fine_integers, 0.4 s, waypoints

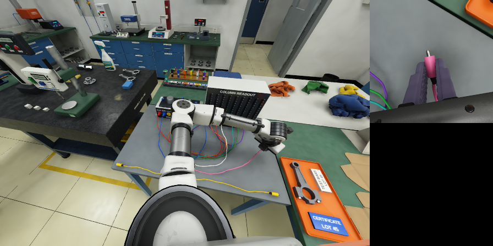R 555 -455 99, 21 -37 -91, -88 -48 0, 13. Base. Camera 249 -6 670, 67 -5 -74, -8 -100 0
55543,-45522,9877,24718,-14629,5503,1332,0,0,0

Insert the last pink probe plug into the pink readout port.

65943,-45209,10027,28156,-8820,6256,0,1,0,0
